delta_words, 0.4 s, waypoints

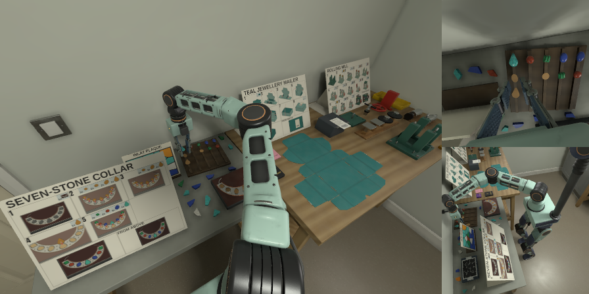R -173 636 656, 1 100 -1, 83 0 56, 27. Base. Head -29 43. Camera 1556, 0 68 73, 100 0 0

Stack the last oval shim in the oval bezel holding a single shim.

R left 4 down 8 away 4 tipaway 1 tipleft 1 B499500500
